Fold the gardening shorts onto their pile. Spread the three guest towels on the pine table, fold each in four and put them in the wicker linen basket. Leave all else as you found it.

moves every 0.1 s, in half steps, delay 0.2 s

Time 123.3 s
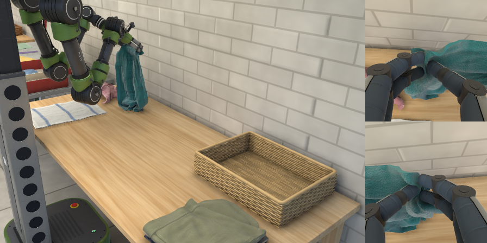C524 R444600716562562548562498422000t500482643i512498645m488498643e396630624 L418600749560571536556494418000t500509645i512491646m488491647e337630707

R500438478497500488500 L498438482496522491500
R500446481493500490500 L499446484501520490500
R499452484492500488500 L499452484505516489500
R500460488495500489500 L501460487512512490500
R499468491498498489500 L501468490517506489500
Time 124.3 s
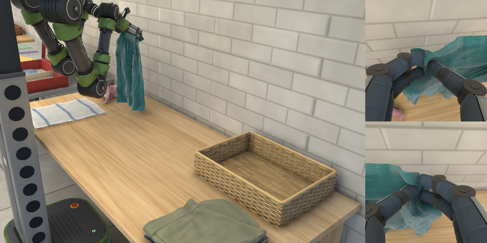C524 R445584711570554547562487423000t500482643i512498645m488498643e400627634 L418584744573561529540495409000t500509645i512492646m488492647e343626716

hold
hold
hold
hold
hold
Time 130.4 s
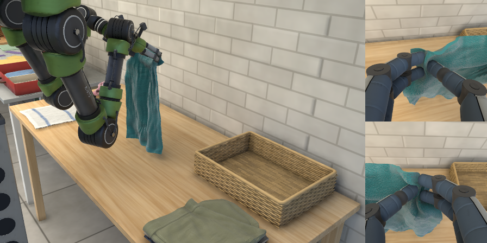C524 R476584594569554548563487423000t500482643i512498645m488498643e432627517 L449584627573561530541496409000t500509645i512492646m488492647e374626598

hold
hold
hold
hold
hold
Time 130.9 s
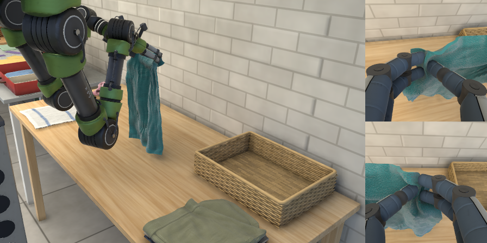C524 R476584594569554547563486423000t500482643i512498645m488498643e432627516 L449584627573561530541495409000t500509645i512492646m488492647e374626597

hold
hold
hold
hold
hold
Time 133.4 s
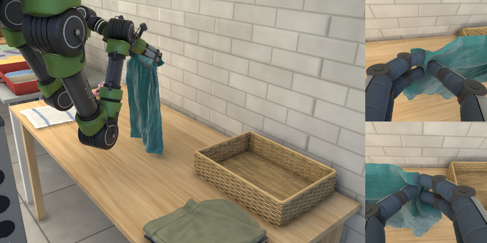C524 R476584593569554548563487423000t500482643i512498645m488498643e432627516 L449584627573561530541495409000t500509645i512492646m488492647e374626597

hold
hold
hold
hold
hold
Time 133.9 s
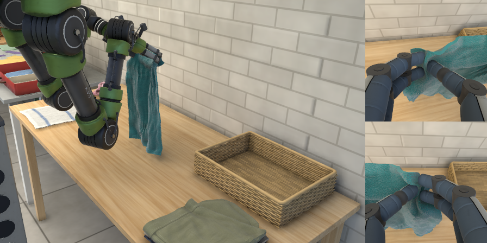C524 R476584593569554548563487423000t500482643i512498645m488498643e432627516 L449584627573561530541495409000t500509645i512492646m488492647e374626597

hold
hold
hold
hold
hold
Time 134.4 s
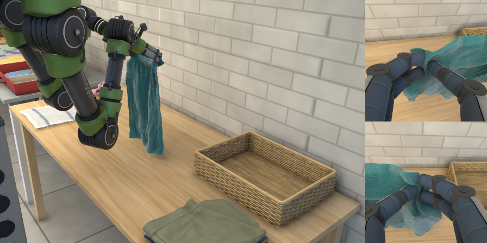C524 R476584593569554548563487423000t500482643i512498645m488498643e432627516 L449584627573561530541495409000t500509645i512492646m488492647e374626597

R508496502498502501500 L508496502498502501500
R516496506498502504500 L516496506497502502500
R527496511 L527496511497498502500
R532498515502502503500 L533498514500494500500
R539498515507502503500 L539498515503488498500
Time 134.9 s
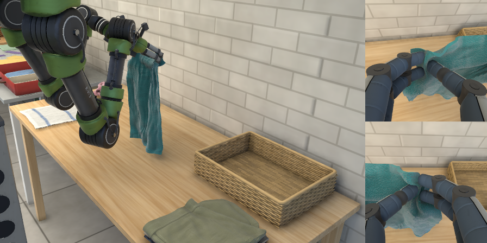C524 R478584594569555547563487423000t500482643i512498645m488498643e433626517 L451584627573562529540494409000t500509645i512492646m488492647e375626598

R543498518508500502500 L541498516507484496500
R548498519512500500500 L548498519509482492500
R555500521513498498500 L553500523512482490500
R561502524515500497500 L560504525512482490500
R565502527515498497500 L564504528514482488500
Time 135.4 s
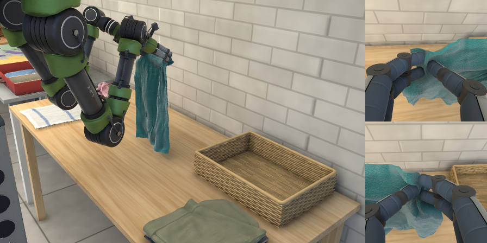C524 R487584598569554549562491422000t500482643i512498645m488498643e437625518 L460584632571559537549496413000t500509645i512492646m488492647e379625597

R567502530516498495500 L567504530514484488500
R569504529514498493500 L569504532513486487500
R569504529514500493500 L569506532513490487500
R569506529513500491500 L567508533513492487500
R572508529513500491500 L570508533513494487500
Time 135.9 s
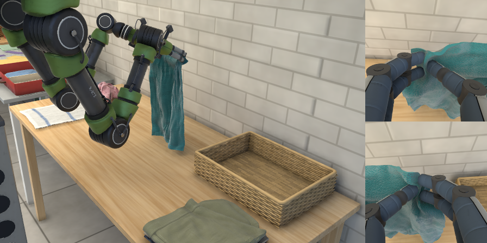C524 R501586605569547555563497422000t500482643i512498645m488498643e441625516 L474585639571549551559499419000t500509645i512492646m488492647e381625593

R574512533511500491500 L571510535513494487500
R577516533509502492500 L575516534511494488500
R576520532508504490500 L572522534510496489500
R560526523 L558528527507496493500
R540534510506502494500 L535534513506498494500
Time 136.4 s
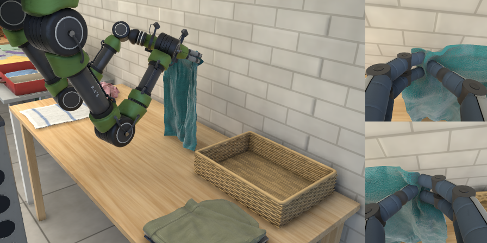C524 R517588612572538558562500422000t500482643i512498645m488498643e445623516 L490588647572539558562501422000t500508645i512492646m488491647e385624593

R509546492 L506544494
R485558477503498498500 L481556479
R466564467 L466562470499502498500
R460562464500498500500 L461562466
R458560465498498501500 L459560467498502501500
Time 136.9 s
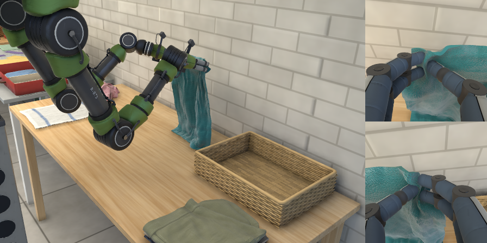C524 R522600612574534558562500421000t500482643i512498645m488498643e443626511 L494600647573535559563501422000t500508645i512492646m488491647e380627589

R458558465 L458558465497500502500
R458556465 L456556466498500504500
R455554465498500504500 L454554463498500504500
R453552461 L451552462
R452550460 L450552461497500502500
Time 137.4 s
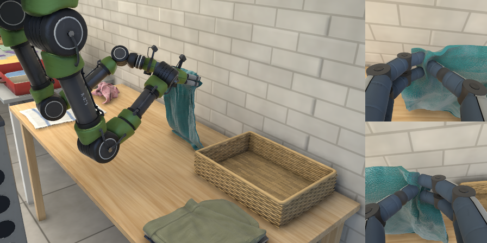C524 R513613605573536559563500422000t500482643i512498645m488498643e433631500 L485613640572537558563500422000t500508645i512492646m488491647e368631581

R452552460498500501500 L450550461
R450550461498500501500 L452550460497500502500
R450550461498500504500 L452550460
R450550461 L453552461499500503500
R453550461 L451550462
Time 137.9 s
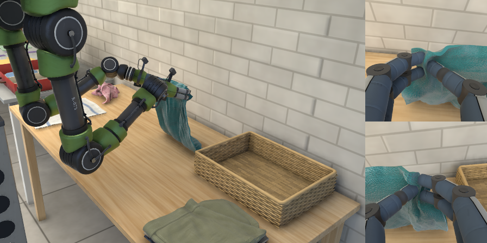C524 R504623597572537558563500422000t500482643i512498645m488498643e424633490 L476623633572539558563500422000t500509645i512492646m488491647e357633574

R453550461498500501500 L451550462
R453550461 L450550461
R450550461497500502500 L452552460
R450552461 L452552460
R453550461 L451552462501502497500
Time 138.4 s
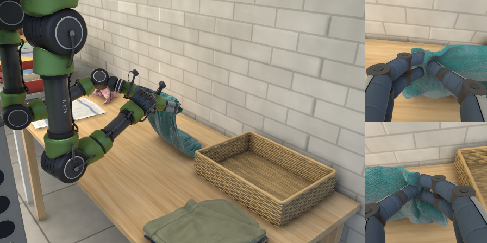C524 R493636589572540558563500422000t500482643i512498645m488498643e413633476 L465636624572540557563500422000t500508645i512492646m488491647e340633565

R453552461498500504500 L451552462
R453550461 L451552462502502496500
R451550462498498504500 L451550462502500496500
R453550461497498502500 L450550461502500496500
R452550460495498503500 L450550461502500496500
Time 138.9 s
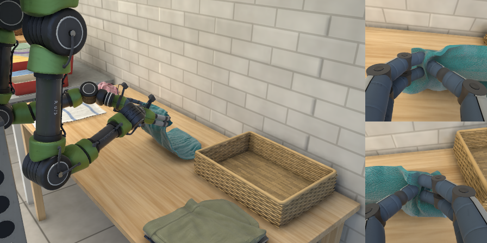C524 R484646582571542557563500422000t500482643i512498645m488498643e407631467 L456646617573538557562500421000t500509645i512492646m488491647e330631559

R450550461495498503500 L450552461502500496500
R450548461494498506500 L450552461502500496500
R451550462494498506500 L450552461
R453548461493498504500 L450550461501500497500
R453550461495500503500 L451550462
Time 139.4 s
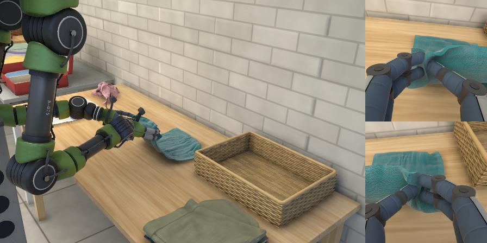C524 R473658573568546556564499423000t500482643i512498645m488498643e401627455 L445658608574535558562499421000t500509645i512492646m488491647e315625554

R453550461494500502500 L453550461
R450550461 L453550461
R451548462497500499500 L453550461
R451548462499500498500 L453548464498502501500
R455548465503502493500 L454546466
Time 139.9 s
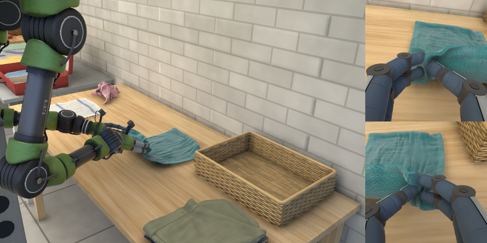C524 R464668565568549555564498423000t500482643i512498645m488498643e399624447 L436668600574534558562498421000t500509645i512492646m488491647e307622554

R458544468508506490500 L459542467498502501500
R461540470517510486500 L463538469497502502500
R464536474525512486500 L466534474497502502500
R468532473524510489500 L470528476
R473528477519508492500 L472526480499502503500
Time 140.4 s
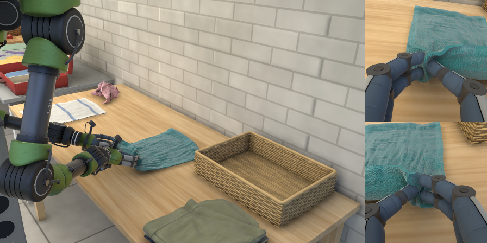C524 R454679558573540555561500420000t500482643i512498645m488498643e409620436 L426679593575536556560498420000t500509645i512492646m488491647e300618558

R478522481511502498500 L477522484501502504500
R483516485503498501500 L482516488501502504500
R488508489 L488510493
L493504497
hold
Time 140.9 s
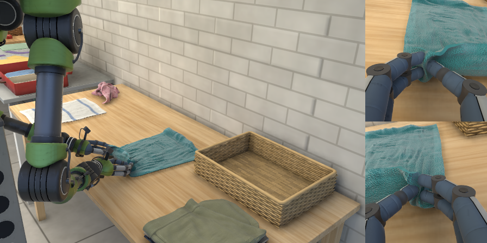C524 R450683554575534557559504419000t500482643i512498645m488498643e418620435 L421683589575537555559499420000t500509645i512492646m488491647e297617562

hold
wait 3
R499498503
R499500503 L501496502
hold
hold
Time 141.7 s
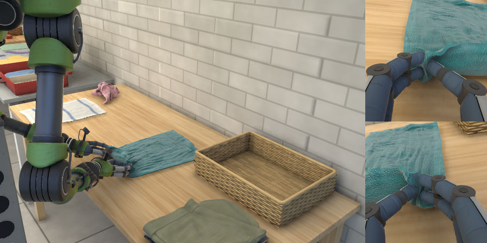C524 R449684554575534557559504420000t500482643i512498645m488498643e419620435 L421684589575538555559499420000t500509645i512492646m488491647e297616563

hold
B499500500
B490500500
B476500500
B463500500
B458500500
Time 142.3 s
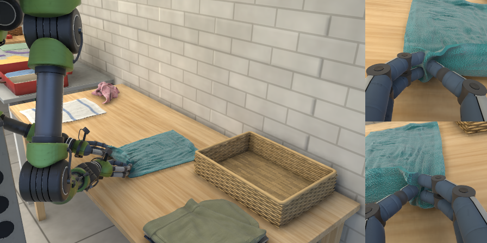C524 R448684553575535557559504420000t500482643i512498645m488498643e416620432 L420684588575538555559499420000t500509645i512492646m488491647e293616560

B463500500
B477500500
hold
hold
hold
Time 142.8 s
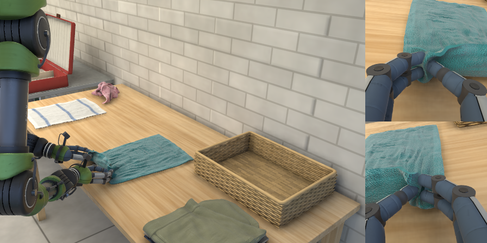C524 R432683540575533557559504420000t500482643i512498645m488498643e403620423 L404683576575537555559499420000t500509645i512492646m488491647e281616550

hold
hold
L492494496
hold
hold
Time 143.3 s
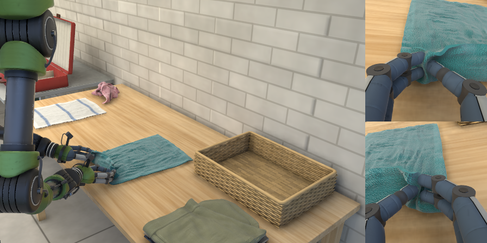C524 R435684543575534557559504420000t500482643i512498645m488498643e404620423 L407684578575538555559499420000t500509645i512492646m488491647e282616551

hold
hold
hold
hold
R497498495 L494498499
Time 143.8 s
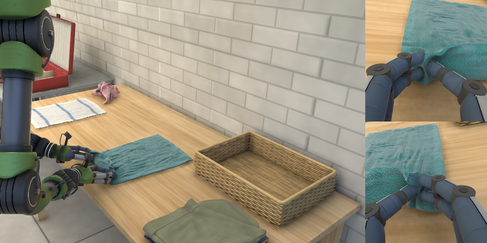C524 R434684542575534557559504420000t500482643i512498645m488498643e404620423 L406684578575538555559499420000t500509645i512492646m488491647e282616551

R497498492 L491498501
R497498488 L487500502
R498498487 L487500502
hold
R500498493 L494498502
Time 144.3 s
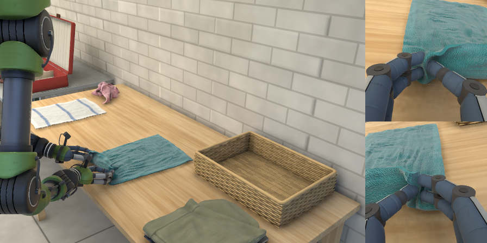C524 R433684541575534557559504420000t500482643i512498645m488498643e405619422 L405684577575538555559499419000t500509645i512492646m488492647e281616550

L497498502
hold
hold
R501498494t500519492i500487492m500490495 Lt500477487i500517491m500518491
R503500493t500508497i500504498m500506500 L495500503t500493495i500503497m500503496
R503500491t500494501i500523501m500522503 L492500505t500513500i500486500m500487500
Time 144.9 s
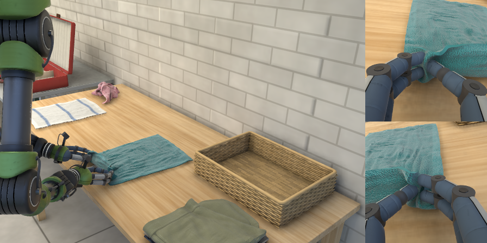C524 R433684540575534557560504420000t500482643i512498645m488498643e406619421 L404684577575538554559499419000t500509645i512492646m488492647e280615549

R504500488t500489502i500529501m500528503 L490500507t500520501i500480501m500481500
R504500488t500488503i500527502m500527503 L492500505t500521501i500478501m500479501
R503498491t500492502i500515501m500515501 L493500504t500512501i500488501m500488501
R502500492i500506500m500506500 L492500505t500504500i500496500m500496500
R502500492t500499500i500501500 L492500505
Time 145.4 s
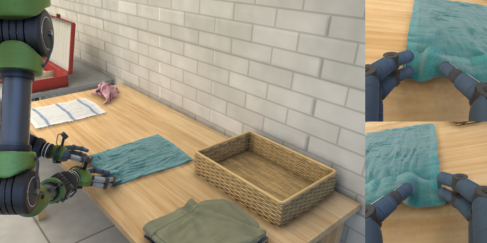C524 R434684538575534557559504420039t500471646i512527647m488527647e405618420 L402684578575538555559499420041t500530645i512472647m488472647e280615546

R501500490t500501500 L491498504t500499500
R502498492t500501500 L492498503
R502498492 L493498504
R501498494 L495500503
hold
